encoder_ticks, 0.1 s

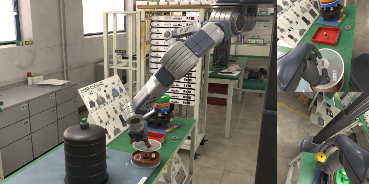R joints 54 86 -105 66 111 -107 -149, 409 -363 288, 0 0 -100, -95 32 0, 24, tips 15 25 124, 24 63 125, 6 64 125, -10 43 56, -22 42 51. L joints 69 66 -134 68 -37 40 101, 368 260 74, -28 -24 -93, -65 76 0, 18, tips 17 -23 106, 17 -69 108, 6 -43 66, -10 -40 59, -21 -40 54. Torso joints 770. Base. Camera -111 1341 611, 42 -87 -25, -90 -44 0
2663,3027,856,2795,3312,830,351,24,15,25,124,24,63,125,6,64,125,-10,43,56,-22,42,51,2833,2797,526,2827,1630,2500,3195,18,17,-23,106,17,-69,108,6,-43,66,-10,-40,59,-21,-40,54,770,0,0,2048

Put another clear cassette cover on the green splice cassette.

2663,3027,856,2795,3312,830,351,9,17,42,120,22,53,121,6,58,123,-11,43,56,-21,42,51,2768,2839,529,2896,1631,2458,3259,15,17,-25,105,18,-65,106,6,-44,66,-10,-41,58,-21,-40,53,770,0,0,2048
